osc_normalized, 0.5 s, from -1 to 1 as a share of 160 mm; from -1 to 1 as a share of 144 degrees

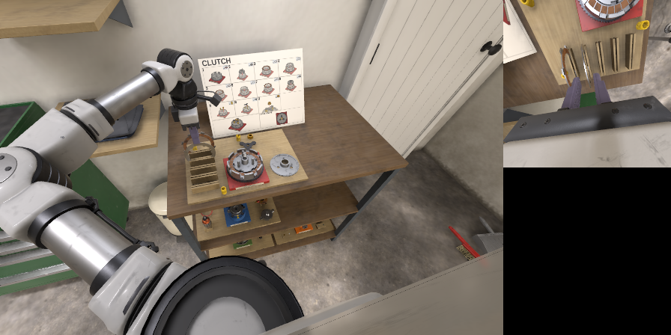R 763 9 145, 0 1 -100, -100 4 0, 24. Camera 244 -22 582, 61 -18 -77, -29 -96 0

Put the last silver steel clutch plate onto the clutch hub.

[0.001, 0.000, -0.063, -0.002, 0.001, 0.000, 0.56]
